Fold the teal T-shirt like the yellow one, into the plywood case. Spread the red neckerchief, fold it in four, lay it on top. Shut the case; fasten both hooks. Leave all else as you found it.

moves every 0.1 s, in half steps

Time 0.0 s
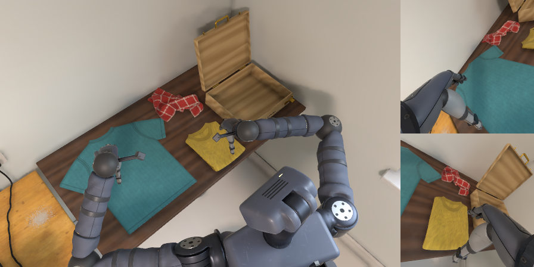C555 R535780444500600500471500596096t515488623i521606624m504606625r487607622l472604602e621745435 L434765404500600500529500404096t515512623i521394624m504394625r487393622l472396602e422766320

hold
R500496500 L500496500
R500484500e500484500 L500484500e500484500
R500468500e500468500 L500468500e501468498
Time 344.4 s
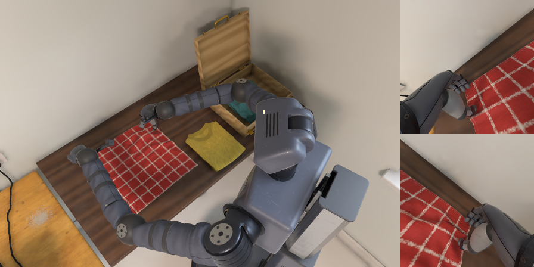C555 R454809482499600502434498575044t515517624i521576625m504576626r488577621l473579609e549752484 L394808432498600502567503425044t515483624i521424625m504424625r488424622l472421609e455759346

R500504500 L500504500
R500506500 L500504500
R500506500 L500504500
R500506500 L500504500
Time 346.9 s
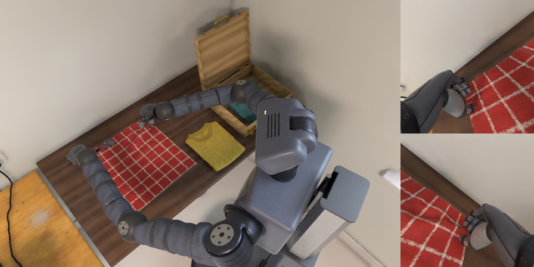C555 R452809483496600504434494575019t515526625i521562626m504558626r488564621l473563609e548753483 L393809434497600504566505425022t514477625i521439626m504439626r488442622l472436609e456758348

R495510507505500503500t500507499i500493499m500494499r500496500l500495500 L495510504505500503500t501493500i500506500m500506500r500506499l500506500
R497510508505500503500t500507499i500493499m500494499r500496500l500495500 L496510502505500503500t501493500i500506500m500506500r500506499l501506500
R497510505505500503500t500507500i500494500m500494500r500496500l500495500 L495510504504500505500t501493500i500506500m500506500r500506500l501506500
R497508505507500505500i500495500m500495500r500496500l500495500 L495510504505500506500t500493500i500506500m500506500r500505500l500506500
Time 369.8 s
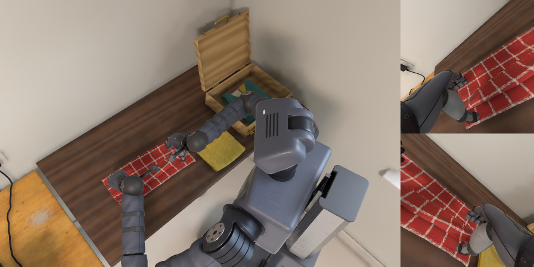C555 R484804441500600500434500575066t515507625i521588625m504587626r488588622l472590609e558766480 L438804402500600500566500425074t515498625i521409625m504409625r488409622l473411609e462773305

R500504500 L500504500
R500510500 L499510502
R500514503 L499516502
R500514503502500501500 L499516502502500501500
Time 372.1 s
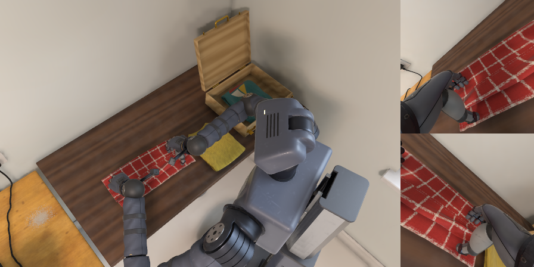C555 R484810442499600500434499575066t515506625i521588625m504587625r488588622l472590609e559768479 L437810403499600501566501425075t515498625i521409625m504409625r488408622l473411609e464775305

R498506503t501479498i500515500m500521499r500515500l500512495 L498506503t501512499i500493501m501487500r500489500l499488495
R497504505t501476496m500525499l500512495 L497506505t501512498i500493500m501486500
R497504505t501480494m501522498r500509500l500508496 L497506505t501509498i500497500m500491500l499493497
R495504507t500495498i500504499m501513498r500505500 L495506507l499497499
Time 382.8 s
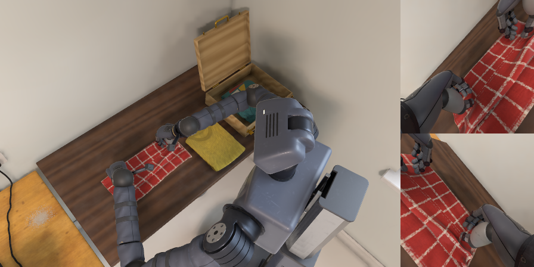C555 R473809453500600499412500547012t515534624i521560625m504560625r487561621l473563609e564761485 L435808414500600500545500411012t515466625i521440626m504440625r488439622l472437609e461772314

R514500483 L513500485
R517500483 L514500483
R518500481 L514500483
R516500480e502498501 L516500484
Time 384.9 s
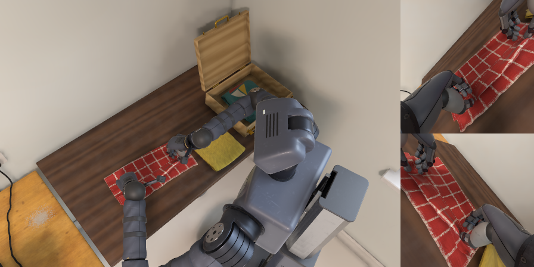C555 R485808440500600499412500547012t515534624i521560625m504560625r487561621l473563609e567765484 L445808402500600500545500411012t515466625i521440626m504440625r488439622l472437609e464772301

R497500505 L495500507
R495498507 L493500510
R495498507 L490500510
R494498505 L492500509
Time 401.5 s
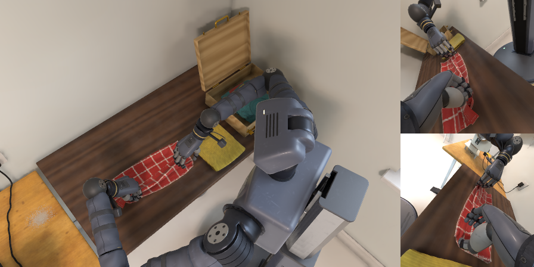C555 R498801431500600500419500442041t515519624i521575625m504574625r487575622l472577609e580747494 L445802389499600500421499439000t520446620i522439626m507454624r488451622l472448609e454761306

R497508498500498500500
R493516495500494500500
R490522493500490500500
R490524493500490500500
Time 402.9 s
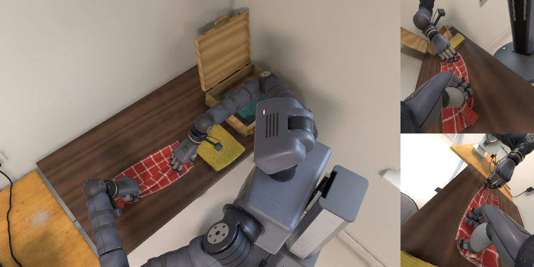C555 R495809429500600501425500434041t515519624i521575625m504574625r487575622l472577609e575751493 L445802389499600500421499439000t520446620i522439626m507454624r488451622l472448609e454761306

R501506498
R500506500
R500506500
R502508501
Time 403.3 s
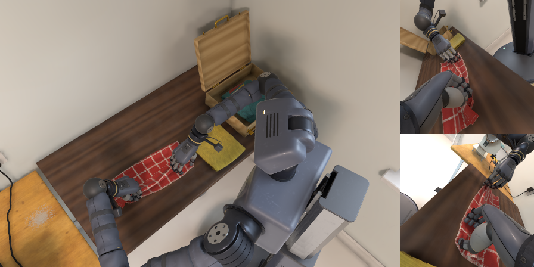C555 R495810429500600500425500434040t515519624i521574625m504574625r487575622l472577609e575751492 L445802389499600500421499439000t520446620i522439626m507454624r488451622l472448609e454761306

Ri500500501
Rm499501501
Rt501501501
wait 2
Ri500501500
Rm501500500
Rt501506500i500495500m501495500r500496500l500496500
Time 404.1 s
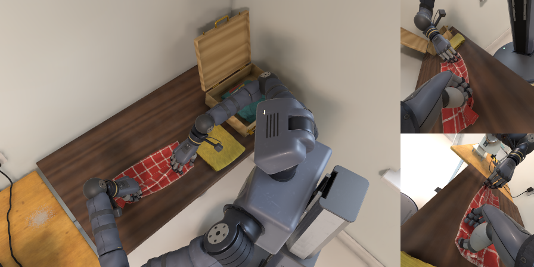C555 R495810429500600500425500434040t515519625i521574625m504574626r487574622l472577609e575751492 L445802389499600500421499439000t520446620i522439626m507454624r488451622l472448609e454761306

Rt500506500m500494500r500495500l500495500
R502508501t500507500i500494500r500495500l500495500
Rt500507500i500494500m500494500r500495500l500495500
Rt500507500i500494500m500494500r500495500l500495500
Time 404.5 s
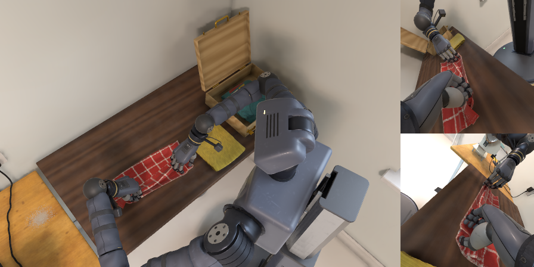C555 R495810429500600500425500434028t515525625i521568626m504567626r487568622l472570609e575751492 L445802389499600500421499439000t520446620i522439626m507454624r488451622l472448609e454761306

Rt500507499i500493499m500494499r500495500l500495500
R502508501t500507499i500493499m500494499r500495500l501495500
Rt500507500i500493500m500494500r500495500l501495500
Rr500495500l500495500
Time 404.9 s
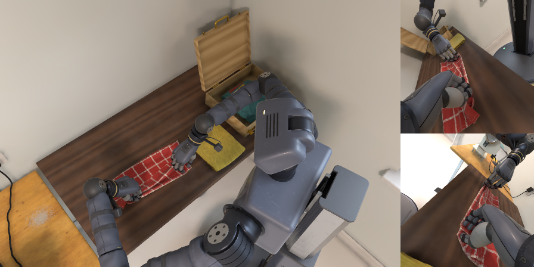C555 R494810428499600500425500434014t515533625i521564626m504559625r487562622l473564609e575751492 L445802389499600500421499439000t520446620i522439626m507454624r488451622l472448609e454761306

Rt500505500i500500499m500495501r500495500l500495500
Rt500506499m500495500r500495500l500495500
Rt500507499m500494499r500494500l500495500
Rm500494499r500494500l500495500
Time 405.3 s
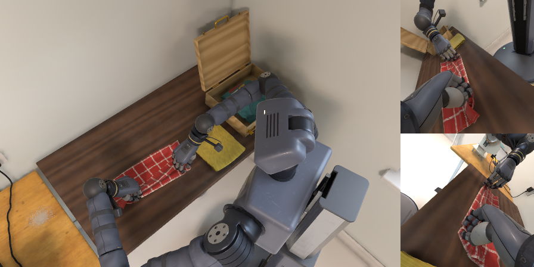C555 R495810429500600500425500434007t514538625i521564625m504554626r487555622l472558609e575751492 L445802389499600500421499439000t520446620i522439626m507454624r488451622l472448609e454761306

Rt501505500i500501501m500494500r500494500l500495500
R500508500t501505500i500502501m500494500r500494500l500495500
Rt500506500m500495500r500495500l500495500
Rt500507499i500501500l500495500
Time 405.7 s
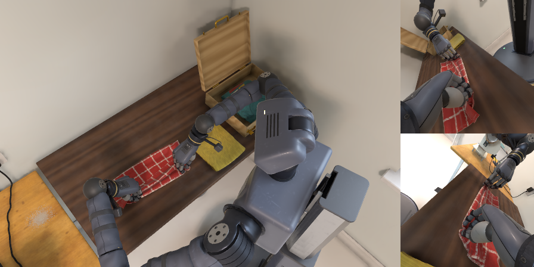C555 R495810428500600501425500434003t514540626i521565626m504550626r487548622l472551609e575751492 L445802389499600500421499439000t520446620i522439626m507454624r488451622l472448609e454761306

Ri500499500m500498499r500500499l500498500
Rt502517493i500490498m501494497r500502500l501501500
Rt504531485i499483495m501490495r500502500
R500508503t505539477i499480492m502487493
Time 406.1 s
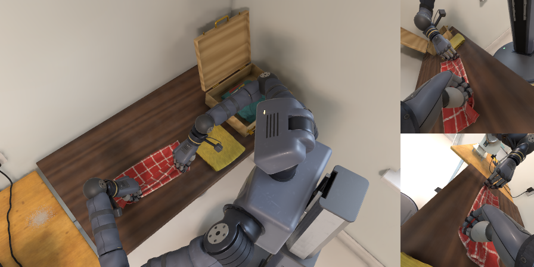C555 R495810428500600501425500434000t516546624i521560625m503548625r487549622l473551609e575751492 L445802389499600500421499439000t520446620i522439626m507454624r488451622l472448609e454761306

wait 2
R502508504i500482493
Rt505534480
hold
R502510501
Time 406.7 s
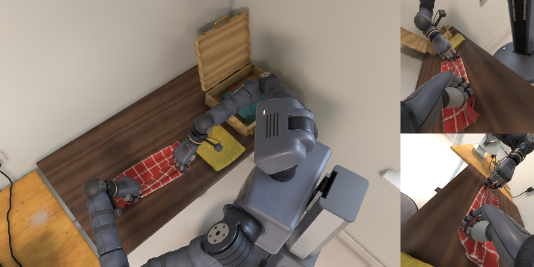C555 R494810429499600500425500434000t517551622i523561625m503544623r487549622l473552609e575751492 L445802389499600500421499439000t520446620i522439626m507454624r488451622l472448609e454761306

hold
R502508501i497481492
Rt504526483
hold
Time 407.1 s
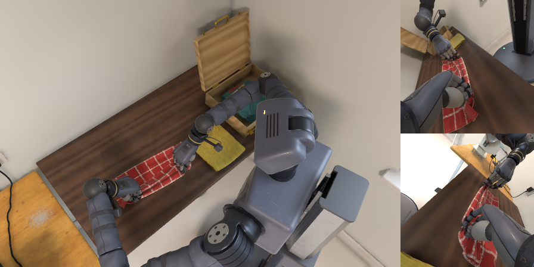C555 R495810429500600500425500434000t516555621i522562625m505540621r487550622l473552609e575751492 L445802389499600500421499439000t520446620i522439626m507454624r488451622l472448609e454761306

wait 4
R502510501
hold
hold
R500500500
R502496501
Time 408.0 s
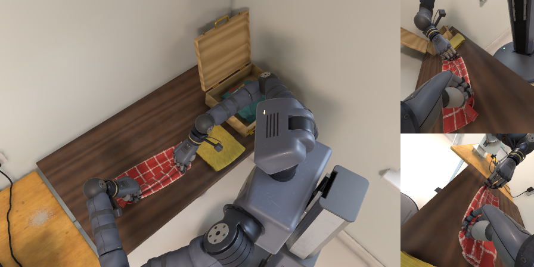C555 R495810429500600500425500434000t515557620i522562625m505540621r487550622l473552609e575751492 L445802389499600500421499439000t520446620i522439626m507454624r488451622l472448609e454761306

R500492500
R503484500
R503480500
R501480498t505522485l500499500
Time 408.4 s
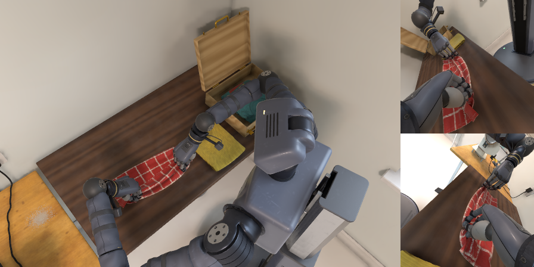C555 R495806429500600501425500434000t514558619i522562625m505539621r487550622l473552609e575750493 L445802389499600500421499439000t520446620i522439626m507454624r488451622l472448609e454761306

R501480498
R500482500
R500484500t506519488
R500488500t505514491m501497499r500499500
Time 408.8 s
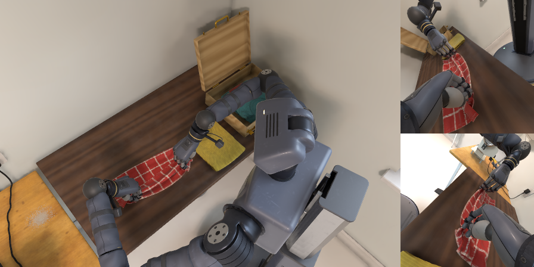C555 R495802428500600501425500434000t513565615i522555622m505540621r487550622l473551609e575749493 L445802389499600500421499439000t520446620i522439626m507454624r488451622l472448609e454761306

R500492500i498488495
R501498498
hold
Ri499488495
R500500500t506513491m501497498r500501500l500501500
Rt504501497i500495498m500504500r500506501l499506500
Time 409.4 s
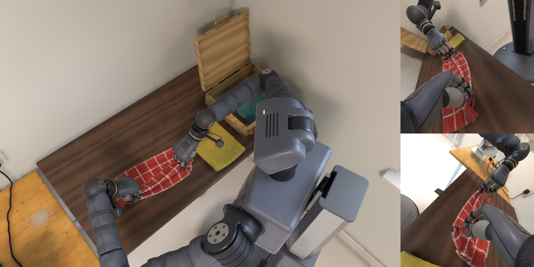C555 R495802428500600501425500434000t513565616i521555623m504540622r487549622l473551609e575748494 L445802389499600500421499439000t520446620i522439626m507454624r488451622l472448609e454761306

Rt502479505i501507502m499519503r500514501l498516501
R501500498t501465507i501516504m497529504r500517500l499518500
Rt499459508i502516504m498530506r500517499l501516500
Ri501516504m498523506l501509499
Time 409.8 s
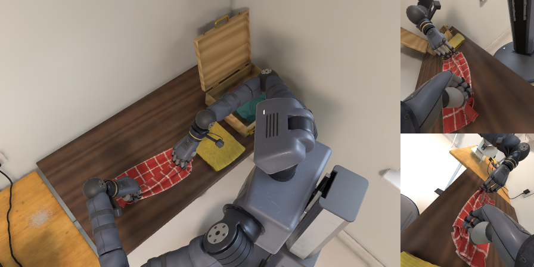C555 R495802428500600501425500434004t515544619i523566626m503560623r487566622l472569610e575748494 L445802389499600500421499439000t520446620i522439626m507454624r488451622l472448609e454761306

Rt499478503i500506501m501512501l501505499
Rt500492501i499501500m501505500
Rm501504501
Rt501499501i499500499
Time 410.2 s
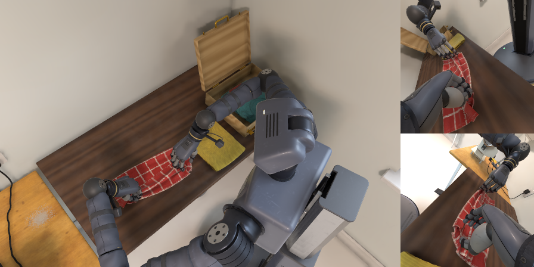C555 R495802428500600501425500434035t514522623i523571627m504572625r487571622l472574609e575748494 L445802389499600500421499439000t520446620i522439626m507454624r488451622l472448609e454761306

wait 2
Rt501501501i499500499
R503500500
hold
R503500500
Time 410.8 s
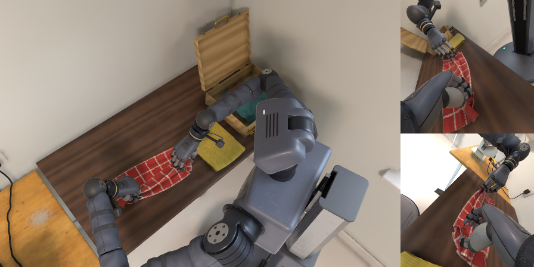C555 R496802428500600501425500434034t515522624i521571625m504572625r487571622l473574609e575748494 L445802389499600500421499439000t520446620i522439626m507454624r488451622l472448609e454761306

R502500497
hold
R501500498500498500500
R503500500
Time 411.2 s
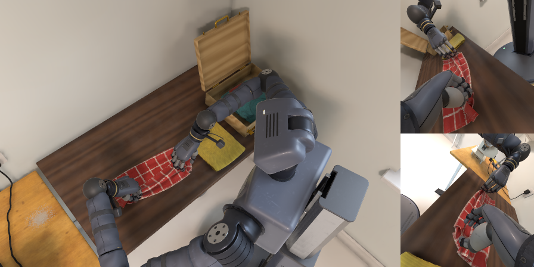C555 R496802428500600501425500434034t515523624i521571625m504572625r487571622l473574609e575749494 L445802389499600500421499439000t520446620i522439626m507454624r488451622l472448609e454761306

R503500500
hold
R501500498
R503500500
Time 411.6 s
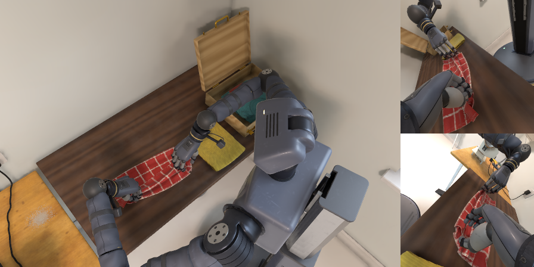C555 R496802427500600501425500433034t515523624i521571625m504572625r487571622l473574609e576749494 L445802389499600500421499439000t520446620i522439626m507454624r488451622l472448609e454761306

R503500500
R501498498
R501498498
hold
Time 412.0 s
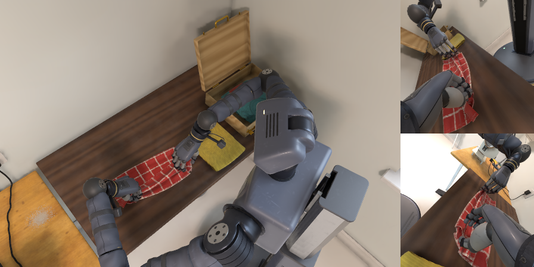C555 R497802427500600501425500433034t515523624i521571625m504572625r487571622l473574609e576749494 L445802389499600500421499439000t520446620i522439626m507454624r488451622l472448609e454761306

hold
R501514498498500499500
R503530495
R502534494
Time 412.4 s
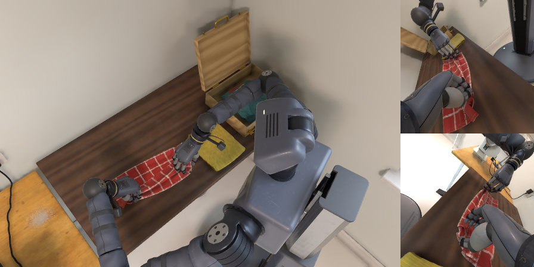C555 R497806426501600500425500433034t515523624i521571625m504572625r487572622l472574609e576750493 L445802389499600500421499439000t520446620i522439626m507454624r488451622l472448609e454761306

R502530494
R502518497
R501506498
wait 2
R500500500t500504500i500496500m500495500r500495500l500494500
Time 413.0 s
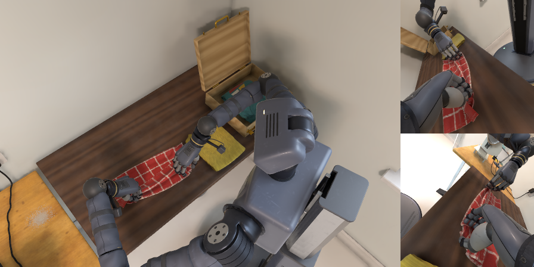C555 R497809426501600500425500433034t515523624i521571625m504572625r487572622l472574609e576752492 L445802389499600500421499439000t520446620i522439626m507454624r488451622l472448609e454761306

hold
Rt500504500i500496500m500495500r500495500
Rt500503500i500496500m500495500r500495500l500495500
Rt500503500i500496500m500495500r500495500l500495500
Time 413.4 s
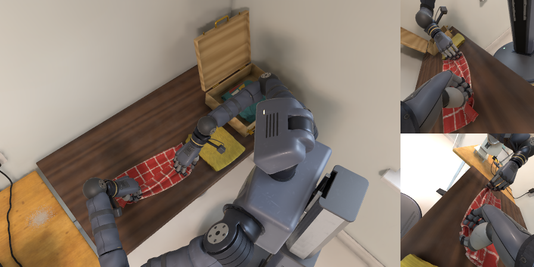C555 R497809426501600500425500433025t515527624i521566625m504566625r487566622l472567609e576752492 L445802389499600500421499439000t520446620i522439626m507454624r488451622l472448609e454761306

Rt500503500i500496500m500495500r500495500
Rt500504500i500496500m500495500r500495500l500495500
Rt500504500i500496500m500495500r500495500l500496500
Rt500504500i500496500m500495500r500495500l500496500
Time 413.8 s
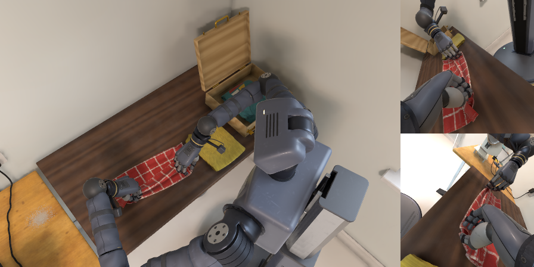C555 R497809426501600500425500433015t515531624i521561625m504560625r487559622l472561609e576752492 L445802389499600500421499439000t520446620i522439626m507454624r488451622l472448609e454761306

Rt500504500i500495500m500495500r500495500l500495500
Rt500504500i500495500m500495500r500495500
Rt500504500i500495500m500494500r500495500l500495500
Rt500504500i500495500m500494500r500495500l500495500
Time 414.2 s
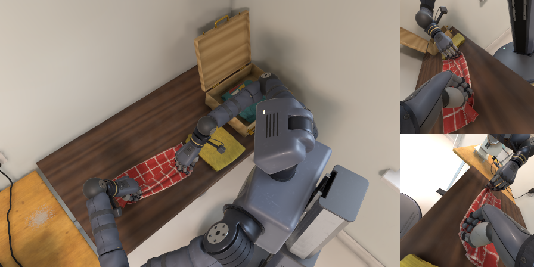C555 R497809426501600500425500433005t515535624i521556625m504554626r487553622l472556609e576752492 L445802389499600500421499439000t520446620i522439626m507454624r488451622l472448609e454761306

Rt500504500i500495500m500494500r500494500l501495500
Rt500505500i500494499m500494499l501495500
Rt500505500i500494499
Rt500506499i500494498
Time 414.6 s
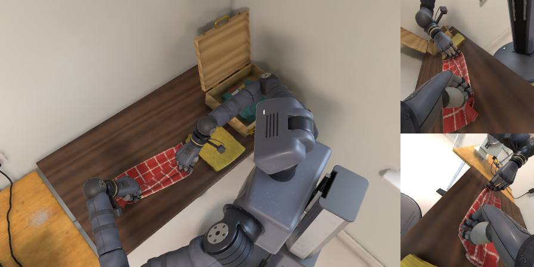C555 R497809426501600500425500433000t515538625i522552626m503548626r487547622l473550609e576752492 L445802389499600500421499439000t520446620i522439626m507454624r488451622l472448609e454761306

Rt500508499
Rt500506499i499497499
Rt500511497i499494498m501497499
Rt501517493i498490496m501495497
Rt502521491i498487495m501494497
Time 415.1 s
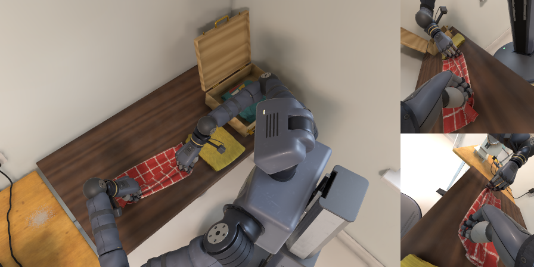C555 R497809426501600500425500433000t515540625i521552626m504548626r487547622l473549609e576752492 L445802389499600500421499439000t520446620i522439626m507454624r488451622l472448609e454761306

hold
Rt502520492
hold
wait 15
R500496500
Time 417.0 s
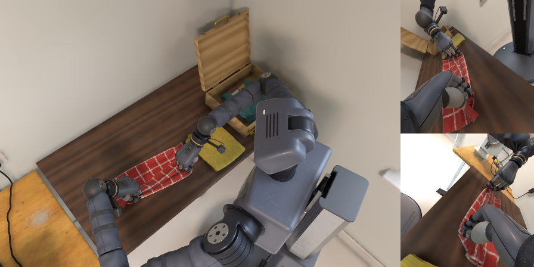C555 R497809426501600500425500433000t514541625i520552626m504547625r487547622l473549609e576752492 L445802389499600500421499439000t520446620i522439626m507454624r488451622l472448609e454761306

R499488502
R499482502
R499480502
R499480502
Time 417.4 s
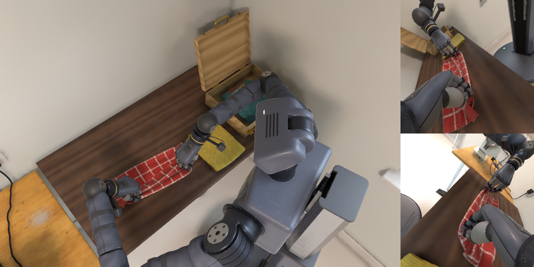C555 R497805426501600500425500433000t514541625i520552626m504547626r487547622l473549609e576751493 L445802389499600500421499439000t520446620i522439626m507454624r488451622l472448609e454761306

R499480502
R499482502
R499486502
R500492500
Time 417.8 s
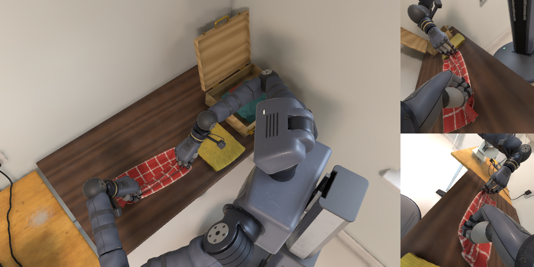C555 R497802426501600500425500433000t514541625i520552626m504547626r487547622l473549609e576749493 L445802389499600500421499439000t520446620i522439626m507454624r488451622l472448609e454761306

hold
hold
hold
R497488500 L500488500
R497476500 L500476500
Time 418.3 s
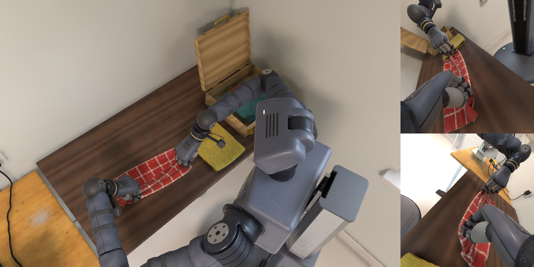C555 R497800427501600500425500433000t514541625i520552626m504547626r487547622l473549609e575749493 L445800390499600500421499439000t520446620i522439626m507454624r488451622l472448609e454761306

R497470500 L499470502500498500500
R496468502 L499468502
R496464502500502500500 L500464500500496500500
R496462502 L500460500
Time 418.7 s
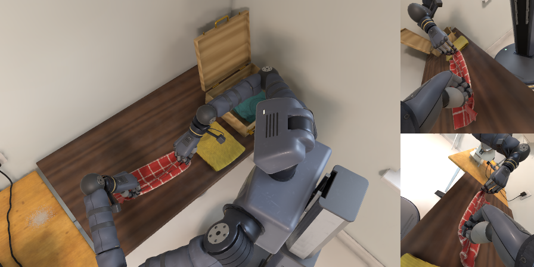C555 R496793427500600500425500434000t514541625i520552626m504547626r487547622l473549609e574746494 L445793390499600500422499437000t520446620i522439626m507454624r488451622l472448609e453759306

R496458502e493476507 L497458500500498500500
R496456502 L497456500500496500500
R497454500500502500500 L500454500501496498500
R497452500 L500450500501496498500
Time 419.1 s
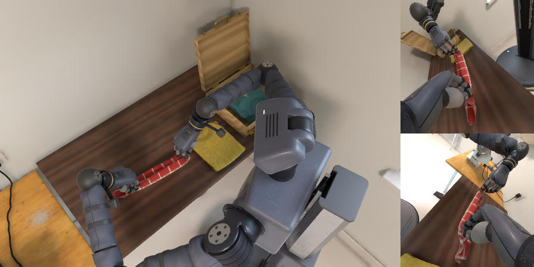C555 R495783427500600500424500435000t514541625i520552626m504547626r487547622l473549609e573741496 L445783390500600500424500435000t520446620i522439626m507454624r488451622l472448609e451755306

R494448501 L498450499498496499500
R494448501500502500500 L498448499500496500500
R496448502499504502500 L500446497501494498500
R496446502498504503500 L500444497502494497500
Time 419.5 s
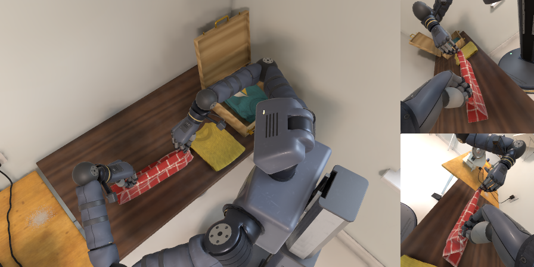C555 R494771428499600499423499436000t514541625i520552626m504547626r487547622l473549609e571736496 L444771389501600501427501432000t520446620i522439626m507454624r488451622l472448609e449751307

R496444502498504503500 L500444497503494495500
R497448500498504503500 L500448497
R499468502 L500470497501498498500
L500490500
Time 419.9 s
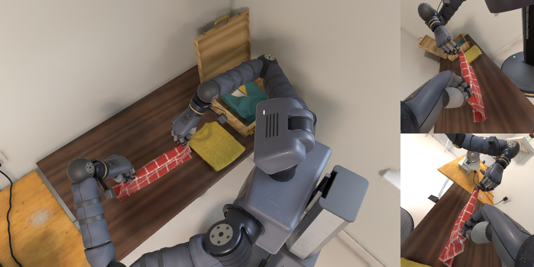C555 R493762428497600498422497438000t514541625i520552626m504547626r487547622l473549609e570732497 L444762389503600502428504430000t520446620i522439626m507454624r488451622l472448609e448748307

R500500500
hold
hold
hold
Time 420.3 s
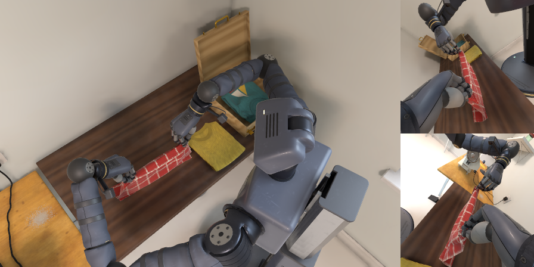C555 R493762428497600498422497438000t514541625i520552626m504547626r487547622l473549609e570732497 L444763389503600502428504430000t520446620i522439626m507454624r488451622l472448609e448748307

hold
hold
hold
R499476502498502503500 L501476498502498497500
R497452500497504505500e502476504 L501450496505494496500
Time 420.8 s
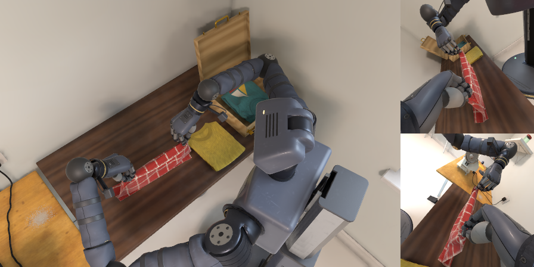C555 R493759428496600497421495439000t514541625i520552626m504547626r487547622l473549609e570732497 L444759389504600504429506430000t520446620i522439626m507454624r488451622l472448609e447748307

R499442502497506505500 L501440496505494496500
R499442502497504505500 L501442496505496496500
R497444500497504505500 L501446496503496495500
R497446500495504504500 L498446496503494495500
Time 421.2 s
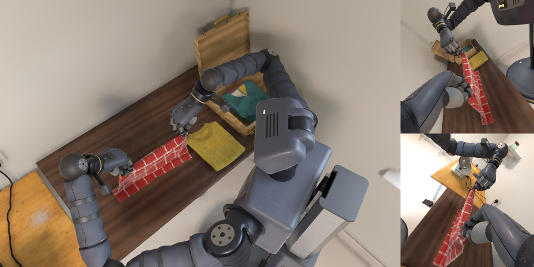C555 R492746428492600495419490442000t514541625i520552626m504547625r487547622l473549609e570726498 L445747388507599507432510427000t520446620i522439626m507454624r488451622l472448609e446743307

R497446500495504504500 L500446497503496495500e493474500
R497446500497504505500 L501448496503496495500
R500450500497504505500 L501450496504496498500
R500452500497504505500 L501450496504496498500
